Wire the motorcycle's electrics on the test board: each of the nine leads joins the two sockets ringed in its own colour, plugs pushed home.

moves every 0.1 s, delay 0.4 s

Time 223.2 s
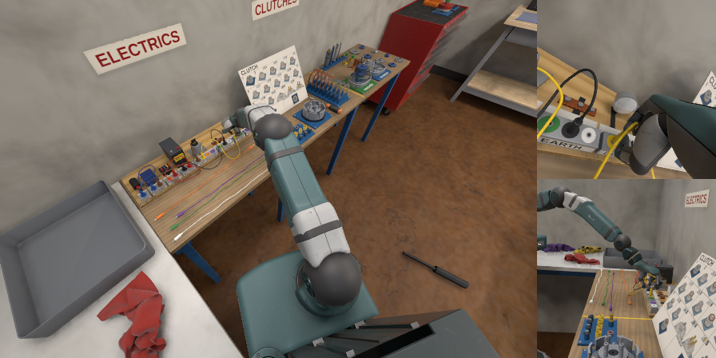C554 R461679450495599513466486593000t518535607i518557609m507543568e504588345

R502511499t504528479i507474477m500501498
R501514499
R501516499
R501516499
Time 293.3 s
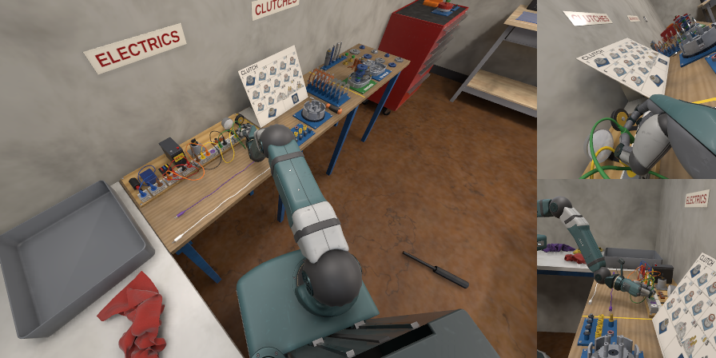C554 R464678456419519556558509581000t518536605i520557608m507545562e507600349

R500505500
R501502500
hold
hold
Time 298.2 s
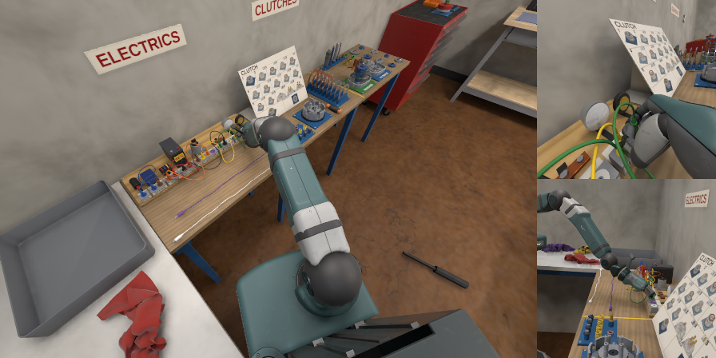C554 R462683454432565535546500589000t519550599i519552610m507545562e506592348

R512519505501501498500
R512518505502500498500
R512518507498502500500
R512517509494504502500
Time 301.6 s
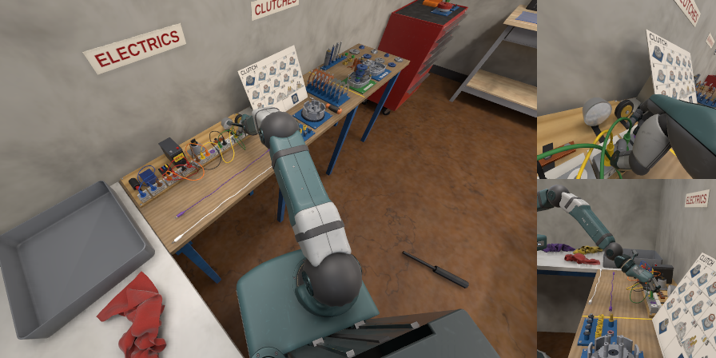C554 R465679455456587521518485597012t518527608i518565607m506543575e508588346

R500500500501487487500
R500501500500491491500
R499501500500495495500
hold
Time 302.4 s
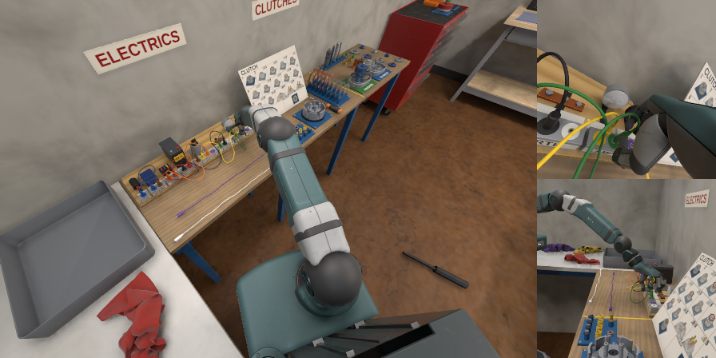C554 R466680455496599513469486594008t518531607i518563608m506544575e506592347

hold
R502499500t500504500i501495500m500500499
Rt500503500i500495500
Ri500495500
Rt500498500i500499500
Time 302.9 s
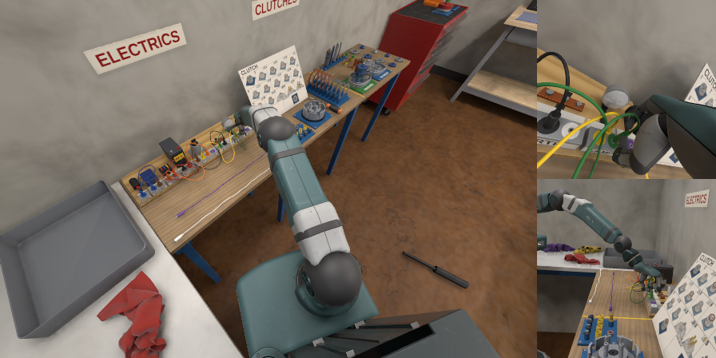C554 R467679455496599514469486594005t518532607i518561608m506544575e506592347

Rt500501498i500497498m500500499
Rt501503497i501496497
Rt500504498m500500498
Ri501496498
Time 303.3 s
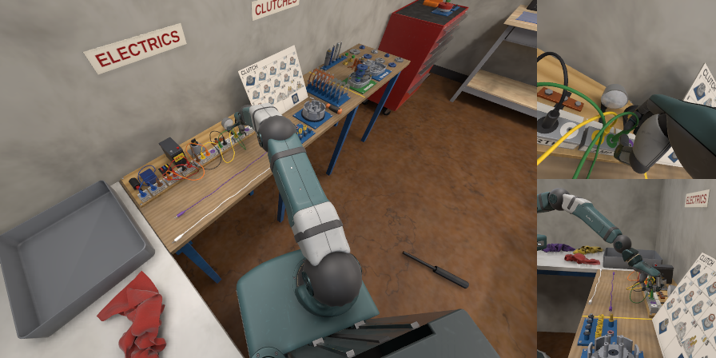C554 R467679455496599514469486594000t518535607i519557609m506543574e507591347

Ri500495498
Rt501505498i501494498m500500499
Ri501494497m500500499
R499501500t501506497i501493497m500500499
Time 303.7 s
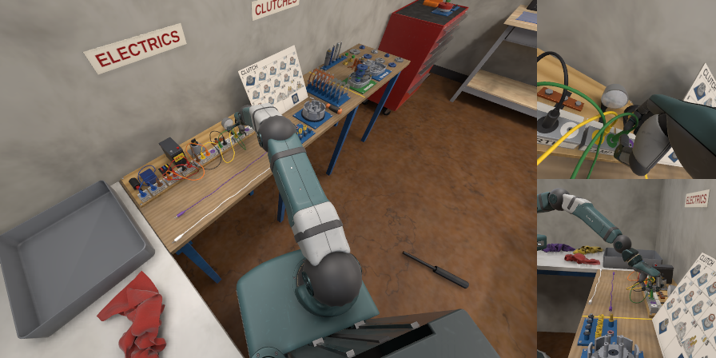C554 R467679455496599514469486594001t518534606i519556608m506543572e507591347

hold
R499503499t501508496i502492496m500500499
R500506499
R501509499
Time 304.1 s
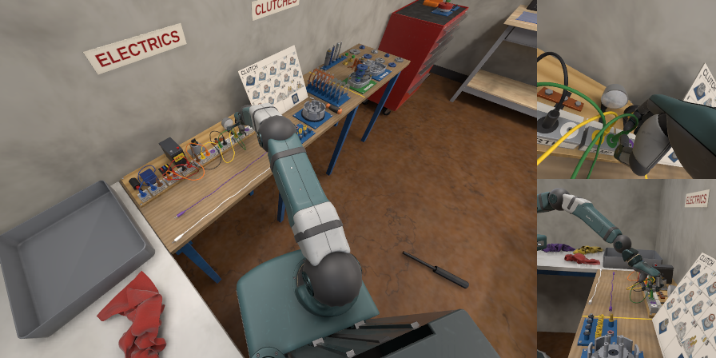C554 R467679455496599514469486594000t518534606i519556608m506544571e507591347

R502511500t501509496i501491495m500500499
R502514500
R501515499t501510495i501489494m500500499
R501516499
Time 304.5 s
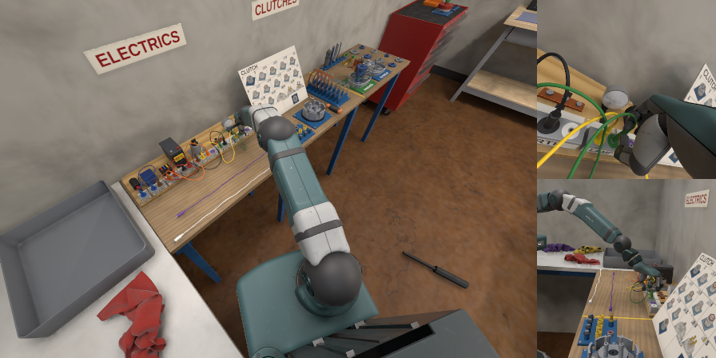C554 R466679455495599514469485594000t518534606i520556608m506544570e506592347

R501516499t501511495m500500499
hold
Rt502512495i498487494
R501508498
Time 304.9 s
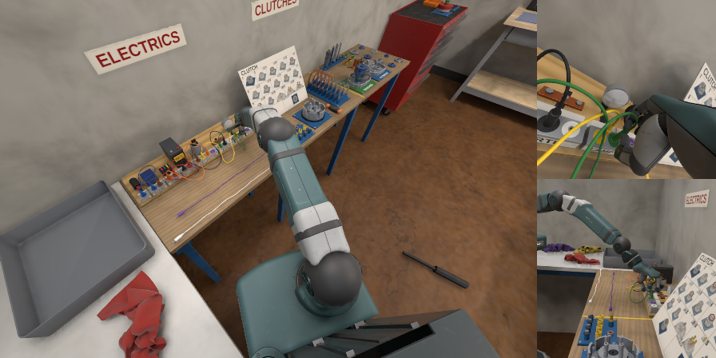C554 R467681455495599515469485594000t517535606i521556607m506544569e506592348

R501505499t503513494i499486493m500500499
R502505499
Rt504514492i502485491
hold
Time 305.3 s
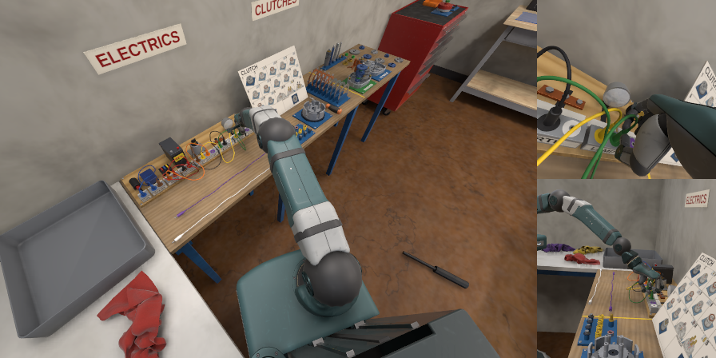C554 R467681455495599515469485594000t516535605i522557607m506544569e506593348

Rt503515491i503484490
Rt502512494i502487493
R501504499t501504498i501495498
Rt499499500i499501500
R500502498t499496500i497503500
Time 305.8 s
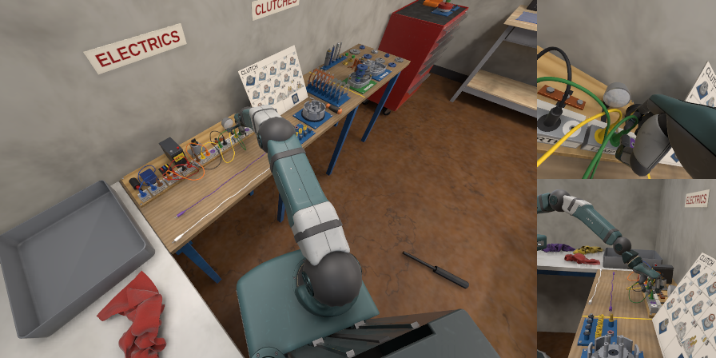C554 R467681455496599514469485594000t516535606i519556608m506544568e506593347

R501499499t500494500i499505500
R501486499t500497500i499504500
R501472497i499504500m500500501
R501461487500501501500t501500500m500500504
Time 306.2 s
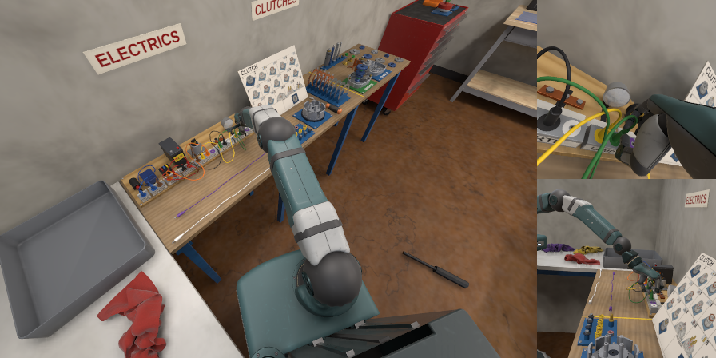C554 R467681455496599514469486594000t516535606i519557607m506544568e506593347

R502459475499501502500m500500505
R500475456498501503500t501500501m500500505
R497495440497502504500m500500502
R489504433497501505500m500500502
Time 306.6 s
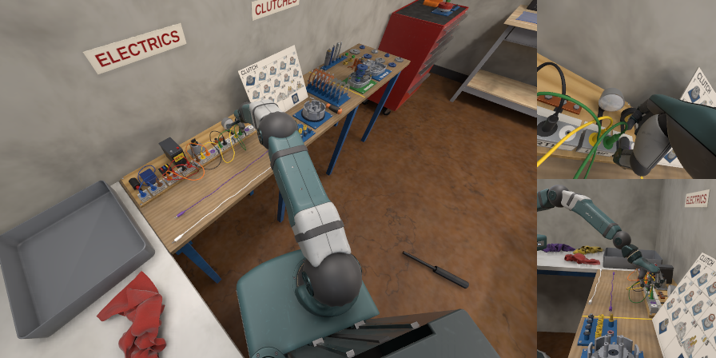C554 R467673453495599514469486594007t516531606i518562608m506543568e507588346

R480505432497500506500
R472503435496499506500
R467502437495498506500
R465501438495498507500
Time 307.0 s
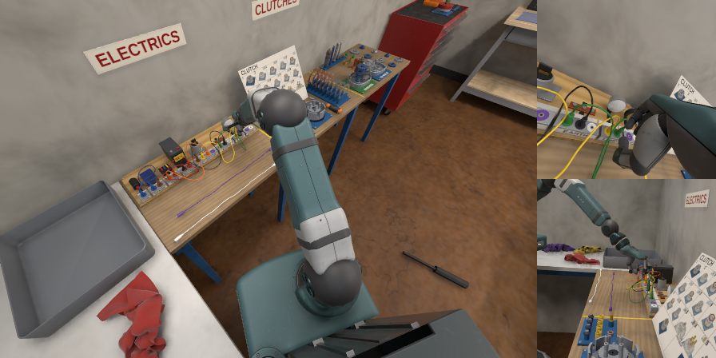C554 R466665433490599512472486595008t517531607i518563608m506543573e508567335

R464501437495497507500
R463501437495496506500
R462501437494496506500
R462503437494495506500
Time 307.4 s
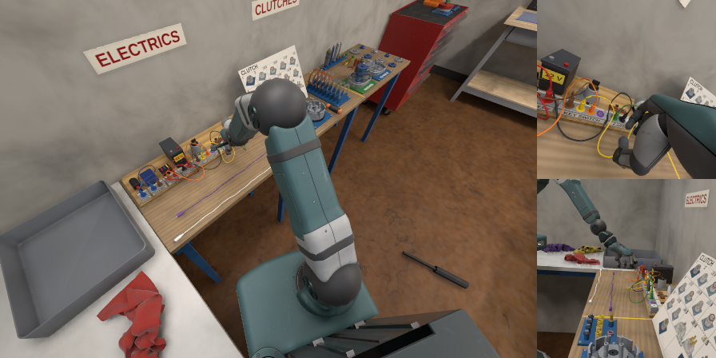C554 R454666405480598507471488595007t517531607i518563608m506543574e505555323

R463505438495494505500
R465512442495493504500
R468519447496494504500
R474526457496495503500
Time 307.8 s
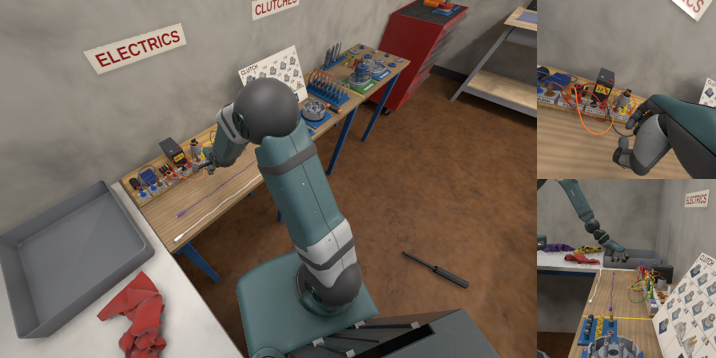C554 R438666378471596498467491594007t517531607i518563608m506543574e500549313

R481530468497496502500
R487527479498497501500
R492522487499498501500
R496512493
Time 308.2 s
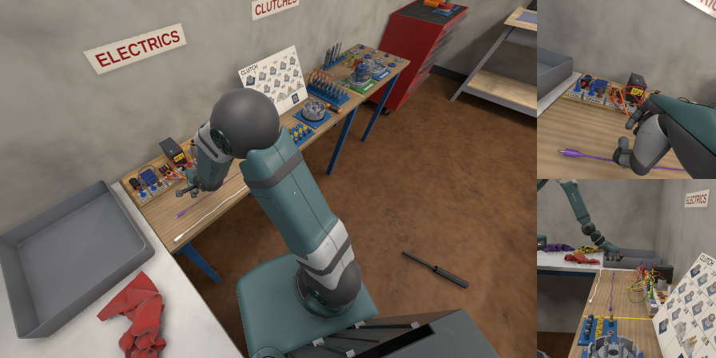C554 R424672355466593490459495591007t517531607i518563608m506543574e492549306

R499504497500499500500
R500500499
hold
hold
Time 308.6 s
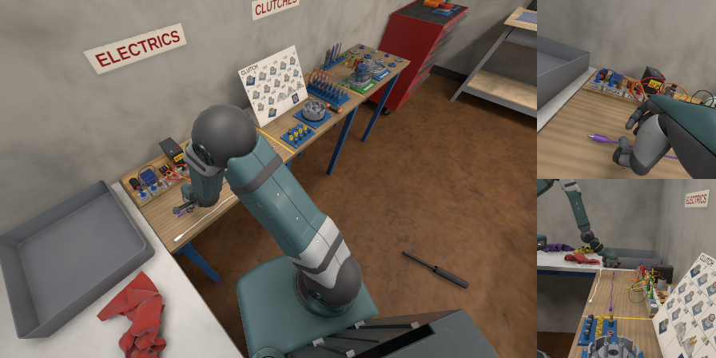C554 R420683347465593486455496589007t517531607i518563608m506543574e484556307

hold
R492509497500499500500
R484518494500497500500
R482522494500497500500
R485522495500497500500
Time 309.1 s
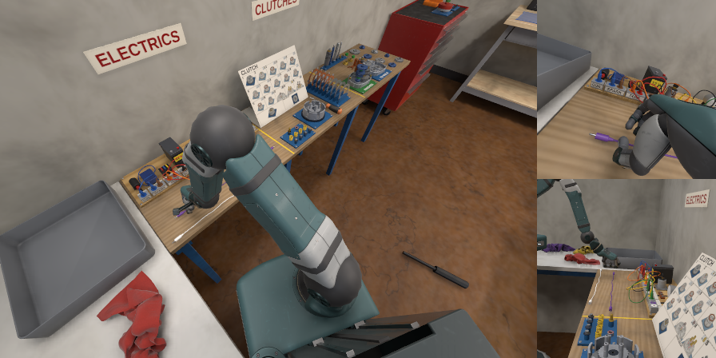C554 R419683347465593486455496589007t517531607i518563608m506543574e483557307

R491519496
R496515498
R499508500
hold
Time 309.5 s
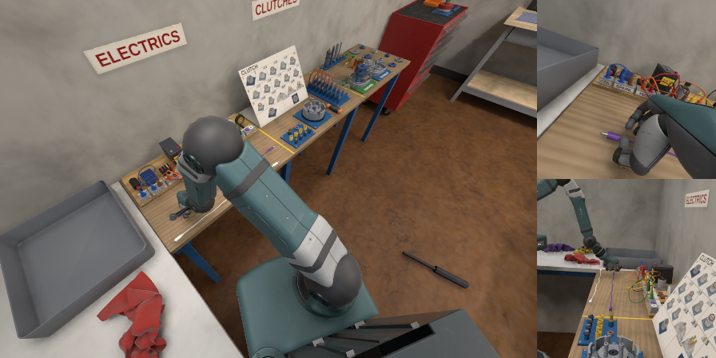C554 R414691345466593485452497587007t517531607i518563608m506543574e478562308

hold
Rt500504500i501495500
hold
Ri501495500
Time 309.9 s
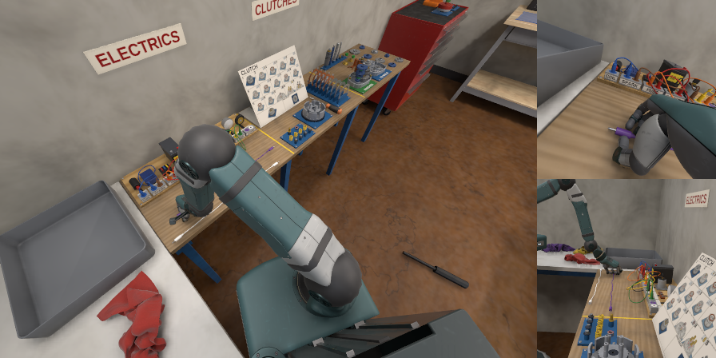C554 R411696344466593484451496587007t518532606i518563608m506543574e474567310

Ri500495500
Rt500500499i500497498
Rt501508496i502490494m500500497
Rt502516491i504484489
Rt502518490i504484489m500500497
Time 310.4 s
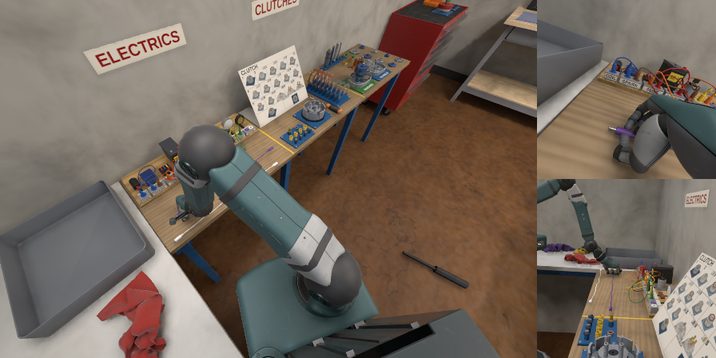C554 R411696344466593484451497587002t518534606i519559608m506543574e474568310

Rt501520489i503483490m500500497
Rt501516492i503486493m500500497
Rt500511495i502489495m500500497
R500501500t500513493i502488493m500500497
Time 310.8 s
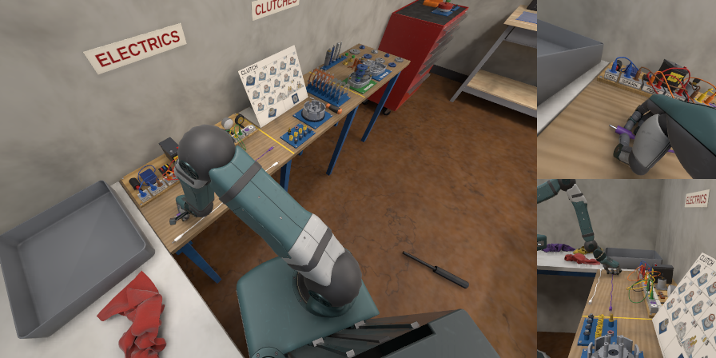C554 R411696344466593484451497587000t519535605i519556606m506543572e474568310

Rt501515491i503486491m500500497
R500499500t501518489i503483489m500500497
R501489500501500500500t502519488i502482488m500500497
R501475500502498500500t502517489i503484489
